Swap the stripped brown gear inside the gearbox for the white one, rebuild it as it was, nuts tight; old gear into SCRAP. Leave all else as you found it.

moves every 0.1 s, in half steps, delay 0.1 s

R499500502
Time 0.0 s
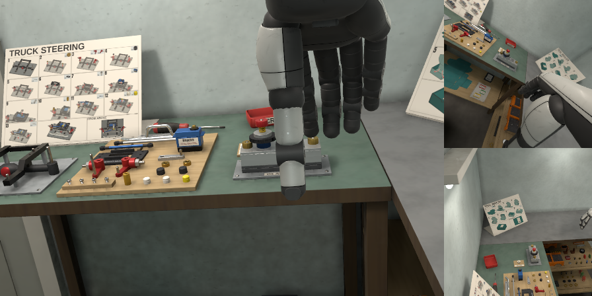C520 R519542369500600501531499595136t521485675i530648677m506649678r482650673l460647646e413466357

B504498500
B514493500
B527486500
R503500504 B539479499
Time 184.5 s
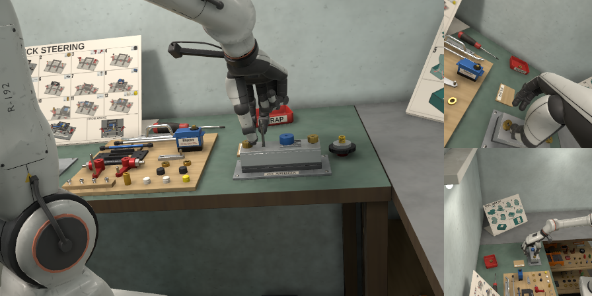C520 R507577494501600503533497594042t513536675i533600678m509601678r486557594l469556585e433481389

R485504524t506495502
R497506528t509499501
R510506525t509503500
R520508517t507508500
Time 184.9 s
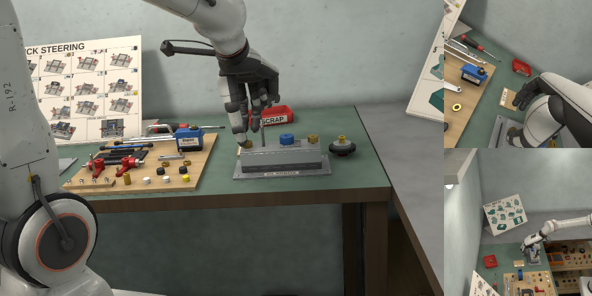C520 R504577498501600502533498595056t517523677i533600678m509601678r486557594l469556585e434481390

R527508505t503510499
R531508496t499515499
R527508487t496518498
R520508479t494520498
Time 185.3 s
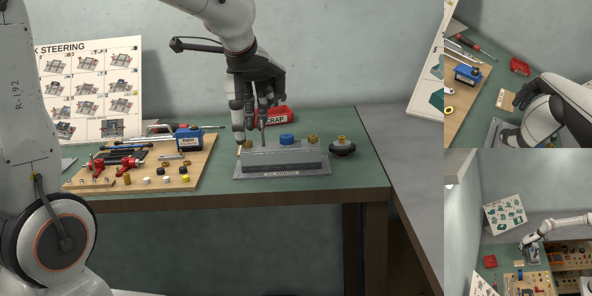C520 R508577500499600501533499594059t532519678i533600678m509601678r486557594l469556585e437481393

R509508473t492521498
R497510476t490520498
R485510486t488516498
R478510495t486512498
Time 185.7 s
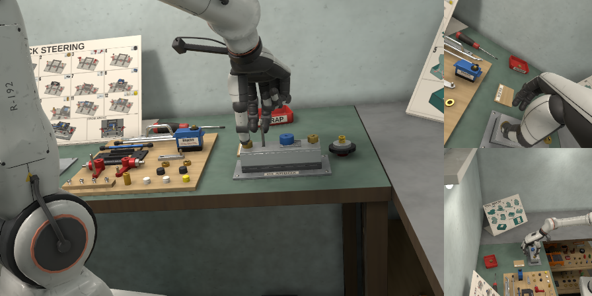C520 R508577495499600502533499594045t532533677i533600678m509601678r486557594l469556585e435481390

R476510503t487509498
R479510510t490506498
R485510517t495504499
R486508520t499503499
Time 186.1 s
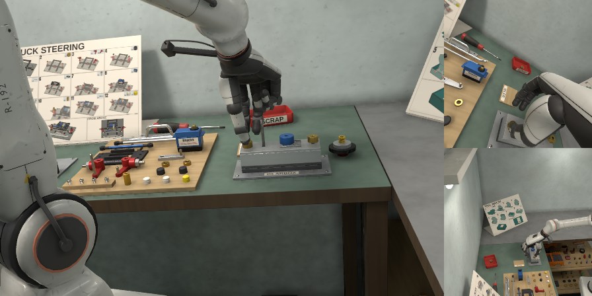C520 R504577495500600502533498594039t515539675i533600678m509601678r486557594l469556585e432481388

R485508503t502504499
R486508484
R495506475t507504500
R508502475t507499502
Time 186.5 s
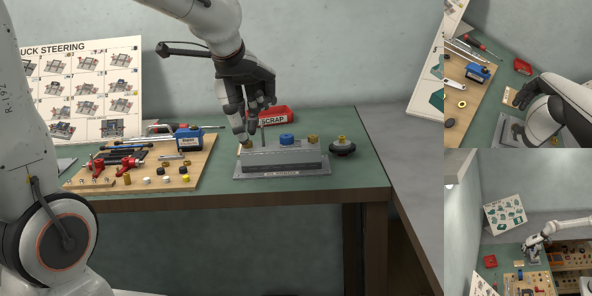C520 R501578495501600502533498595038t509540674i533600678m509601678r486557594l469556585e431481386

R517496480t508496502
R515494483t508494502
R510498489t505494501
Rt501496500
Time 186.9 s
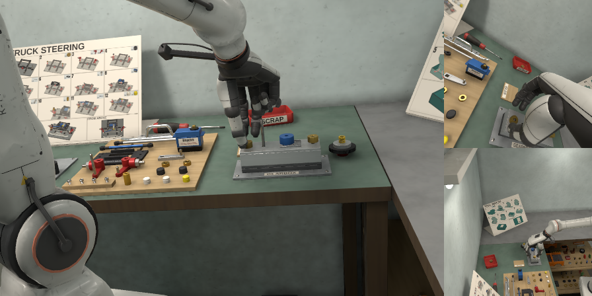C520 R504577491501600503533497595041t520537676i533600678m509601678r486557594l469556585e430481385

hold
hold
R506502514
R508506529
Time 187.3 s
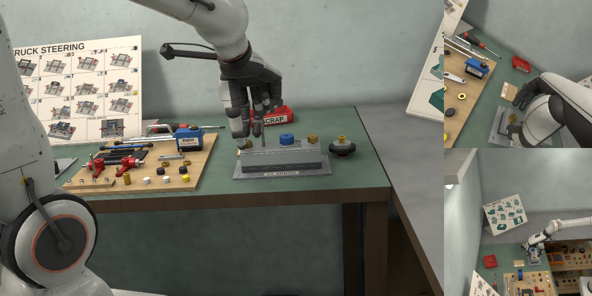C520 R504578490501600503533497595045t522533676i533600678m509601678r486557594l469556585e430481385

R498506530
R485502524
R487500525
R499502529t502507500
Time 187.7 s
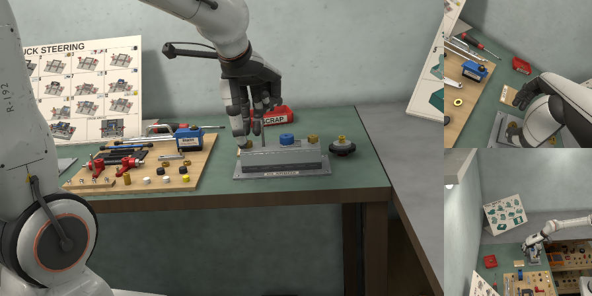C520 R504578495500600502533498595051t520528677i533600678m509601678r486557594l469556585e433481388

R513502527t501508500
R524502519t499509499
R529502504t496507499
R531500491t492505499
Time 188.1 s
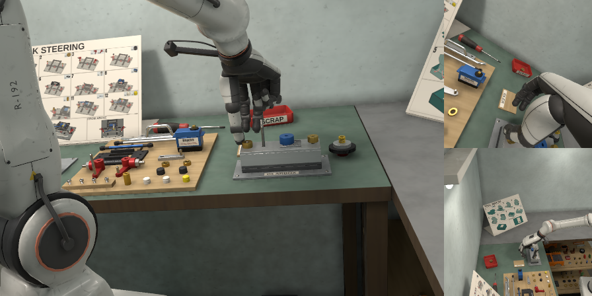C520 R505578501500600502533498594046t528533677i533600678m509601678r486557594l469556585e436481392

R526500480t491500500
R515500471t494497500
R500502469t495493501
R487502473t498492501
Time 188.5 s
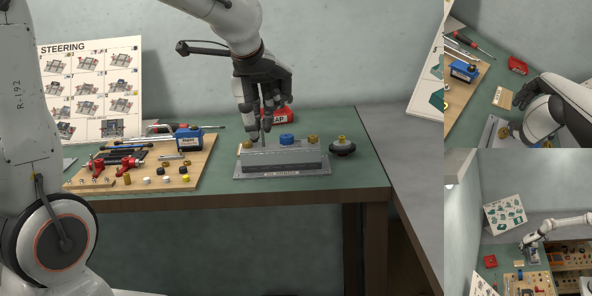C520 R511578498500600503533497594038t520541675i533600678m509601678r486557594l469556585e437481393

R475500483t501493501
R469500491t504493501
R470500501t507493501
R475500510t508497501
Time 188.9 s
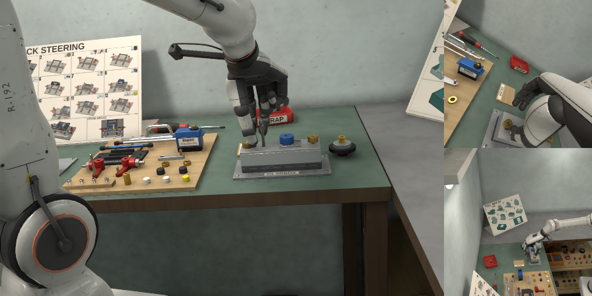C520 R507578494501600503532497595046t515533676i533600678m509601678r486557594l469556585e433481389

R479500519t508501501
R484500519
R487500500t502503500
R489498477t498503499
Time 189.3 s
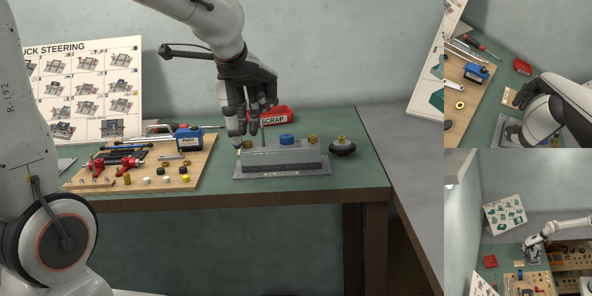C520 R502579497501600502533497595049t524530677i533600678m509601678r486557594l469556585e433481388

R506498467
R527500469
R543500482
R545500496
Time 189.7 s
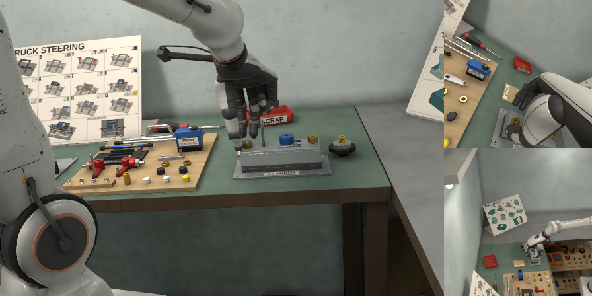C520 R503579491501600503533497594046t522533676i533600678m509601678r486557594l469556585e430481386

R533500515
R514500525
R495498515
R480498499
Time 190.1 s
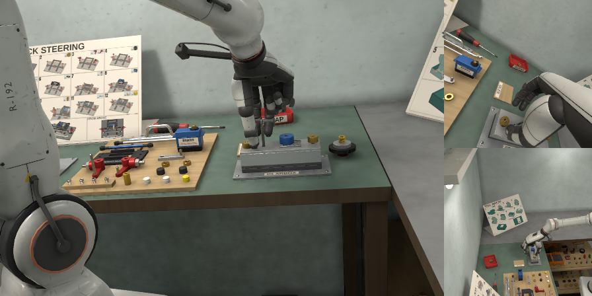C520 R510579494500600503532498595046t522532676i533600678m509601678r486557594l469556585e435481391

R475498496
R475500501
R475500505t503502500
R476500512t505503500
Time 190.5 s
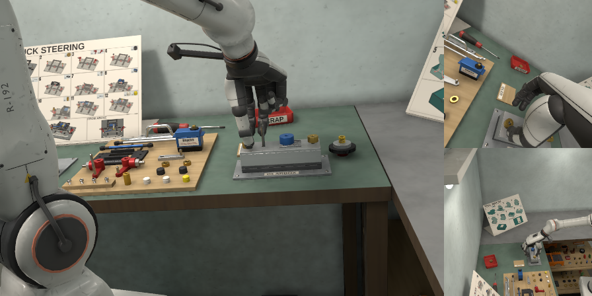C520 R507578494501600503532497595048t518531676i533600678m509601678r486557594l469556585e433481389

R479502519t506505500
R484500519t504506500
R487500500t502506500
R489498478
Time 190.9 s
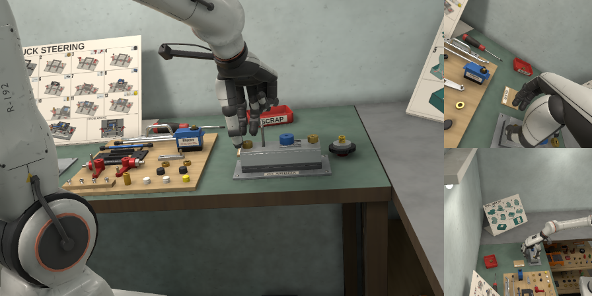C520 R503579496501600502533498595047t523532677i533600678m509601678r486557594l469556585e433481388

R499496470t498499500
R510496476t498497500
R516496481
R515496483
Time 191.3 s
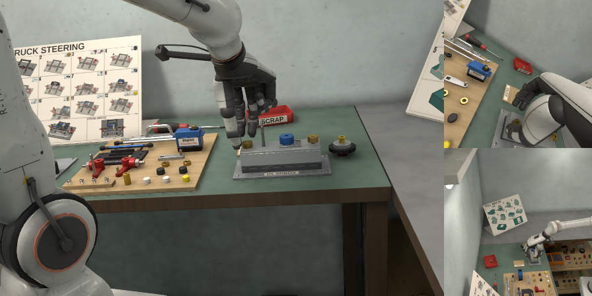C520 R502578492501600503533497594044t522534677i533600678m509601678r486557594l469556585e430481385

R510496489
hold
hold
hold
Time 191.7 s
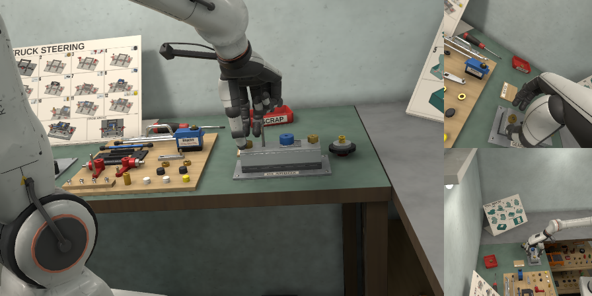C520 R504577490501600503533497595046t522533677i533600678m509601678r486557594l469556585e430481385

R499500497498480499500t499505500i500496500m500496500
R500500496498460499500
R502500496500448500500t500505500i500496500m500496500
R502502496501440503500t500504500i500496500m500496500
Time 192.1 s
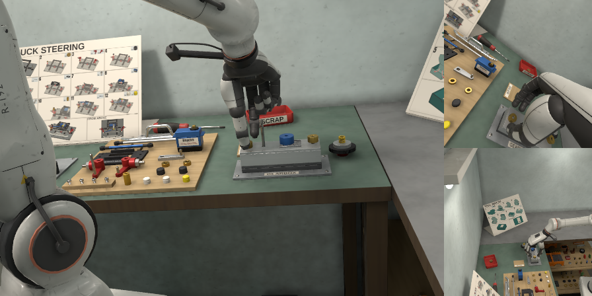C520 R504578490501600502514498599038t521537677i533596678m509597678r486557594l469556585e432481387

R500500496501434503500m500496500
R499500497499434502500t500502499i500499500m500499500r500500499l501500499
R499502497499440502500t500507498i500498499m500498499r500500496l501500497
R501510498498460504500t500501500i500501500m501500500r499500500l501500500
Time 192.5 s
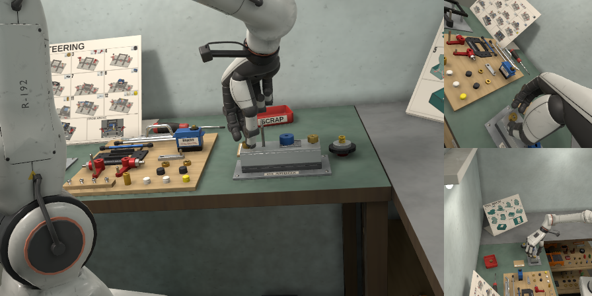C520 R504578489501600503466498594030t522541676i533593678m509593677r486557593l470556584e442481396

R501512498498482504500t500503500i500499500m500498500r500500499l500500499
R499508497t501506499i500497500m500496499r500501496l500501497
Rt501510498i500495499m500495499r500500496l501501496
R498502499500500500500t500495501i500501501m500501501r500500503l500500502
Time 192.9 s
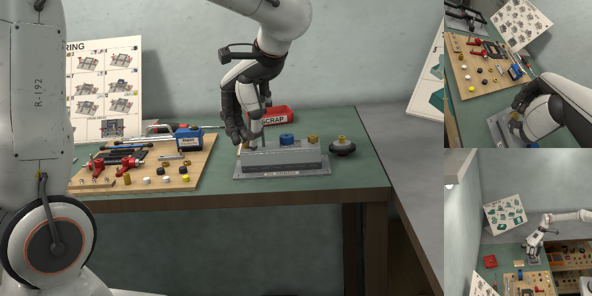C520 R504579489499600502454498589021t522547675i533590677m509590677r486557590l470556581e448483400

Rt499490502r500500503l500500502
R500500500t499492502i500500501m500499501r500500504l500499504
Ri500495500m500496500
Rt500498501i500494500m500495500
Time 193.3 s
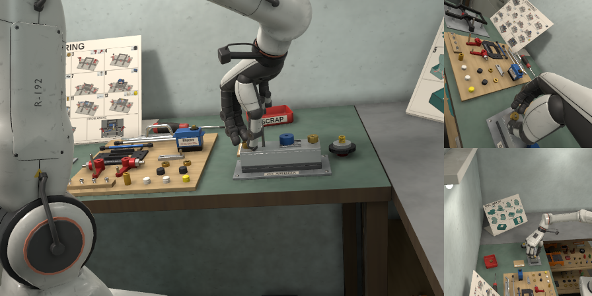C520 R504579489499600502453498588025t522543676i533591678m509590678r486557593l470555584e448483400

Ri500494500m500495500
Ri500494500m500495500
Ri500494500m500495500
Ri500494500m500500499
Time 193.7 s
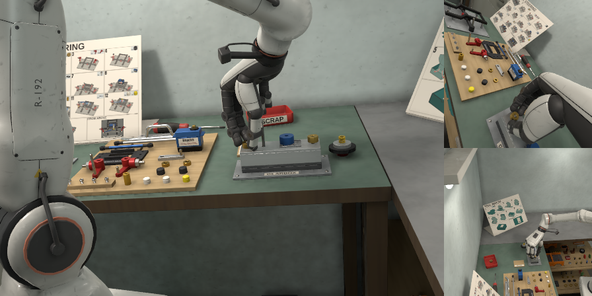C520 R504579489499600502454498589018t522544676i533583678m509584678r486557594l470555585e448483400

Rt499501500i500498499m500499499
Rt500507498i499496498m500496498r500500498l500500498
Rt501516496i498493497m500491497r500500496l501500496
Rt502523493i498488496m499488495r500500496l501501496
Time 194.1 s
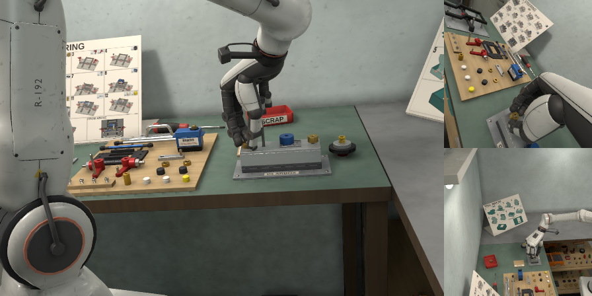C520 R504579489499600502453498588016t522545676i534581678m509584678r486557594l470555584e448483400

Rm499488495r500500496l501501496
R499500497500506500500t501520493i498487495m499488495r500500496l501501496
R499502497500524500500r500500496
R499504497500546500500r500501496l500501497
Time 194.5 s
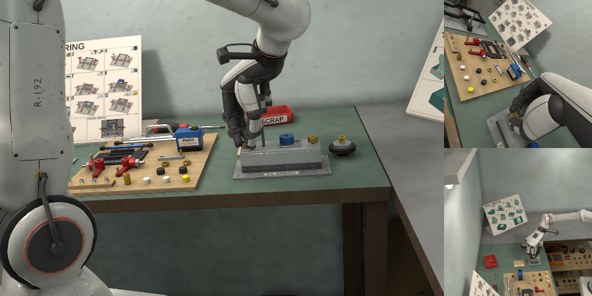C520 R504579489499600502457498590009t522550675i534579678m508581677r486557587l470556578e448482400

R499502497501562498500t502519494r500501496l500501497
R499502497501570498500
R499502497502564496500t505519494i496490496m500488495r499501497l500501497
R499502497502554496500
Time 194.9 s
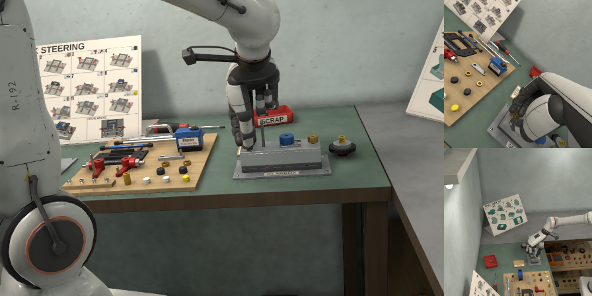C520 R504580489499600502501498600008t519550675i535578677m508582677r486558583l470558575e437481392

R501502498501548498500t506519494i497489496r499502498l500501498
R501502498501546498500
R501502498501542498500
R499502497501538498500t507519494r500502499
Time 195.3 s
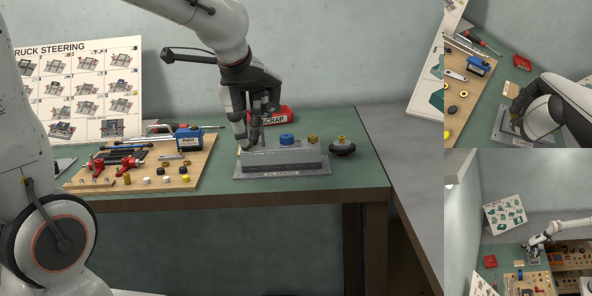C520 R504580489500600502536498593008t519550675i534578677m509582678r486559580l469559573e430481386

R501502498501532498500
R501502498499520497500
hold
Rt509519494m499486494
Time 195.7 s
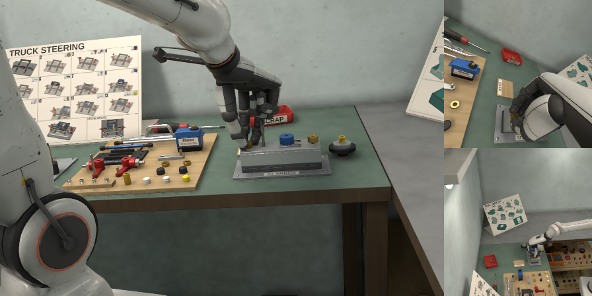C520 R504580489501600502553498585008t518550675i534577677m509583678r486561580l469559572e428481382

hold
Rt506513496i498493497m499491496
R502500496t501503499i499498499m500498499
Rt500499500i500501500m500501500
Rt500499500i500501500m500501500
Rt500498500i500502500m500501500
R501498498t501497500i500502500m500502500
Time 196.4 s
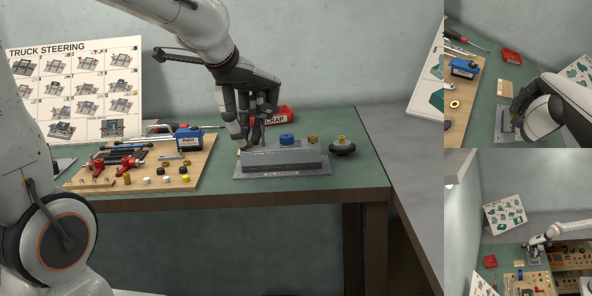C520 R504580489502600502553498585012t518549675i535580678m510585678r486561580l469559572e428481382

Rt501492501i500510500m500508500r500499502l500499502
Rt502489501i499516500m499512499r500498506l501496504
R502492501t502492501i498515500m499508500r500499504l501498507
R500474500t502496501i499506500m500503500r500498508l501499505
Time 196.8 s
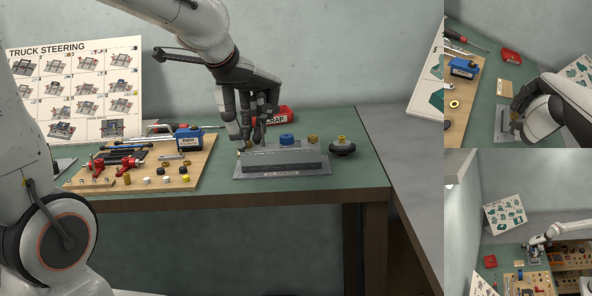C520 R504579489502600502553498585029t519541676i535590678m509593678r486559583l469557575e428481382

R500456500t501500500i500499500m500499500r500498507
R501446498t501501500r500499507l500500502
R504448497500498500500r500500503l500500502
R513458496500492500500r500500502l501500502
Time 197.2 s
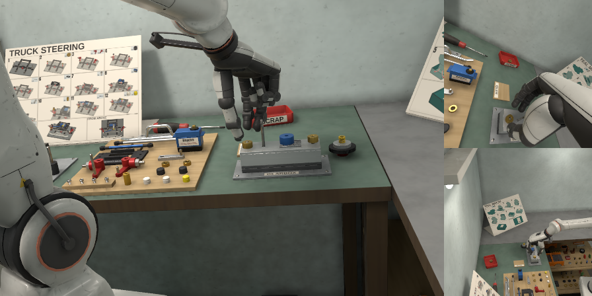C520 R504571489502600502553497584036t521538676i534595678m509595678r486557592l469556580e426481380

R525472495499486502500l501500502
R541496490499478502500l501500503
R556514488499470502500
R565522484500466500500
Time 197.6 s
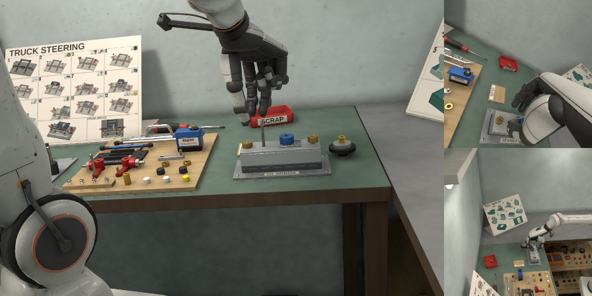C520 R509565488501600502544498590036t521538676i534595678m509595678r486557594l470556583e427481383

R569524484502462501500
R559520485502468501500
R546516490500476500500
R524508492499486497500
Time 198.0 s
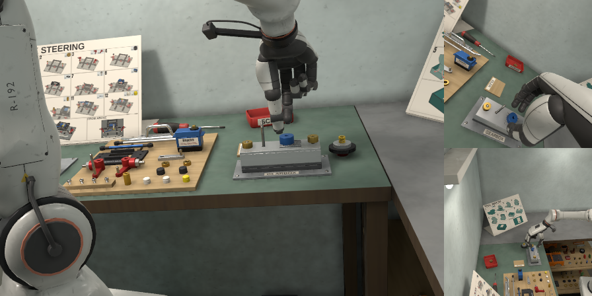C520 R523570485500600503519497598036t521538676i534595678m509595678r486557594l470556584e439481393

R509504496
R498500499500500500500
hold
hold
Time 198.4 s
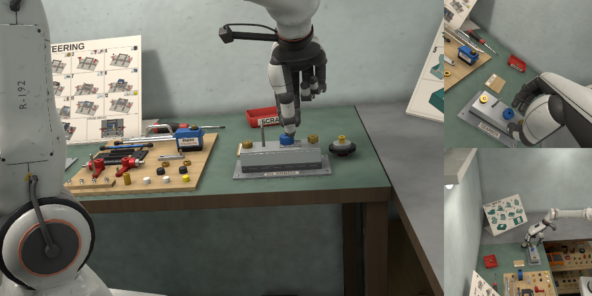C520 R526571484500600503513497599036t521538676i534595678m509595678r486557594l470556584e443481395

R495508506
R486520518
R487528516
R494528508
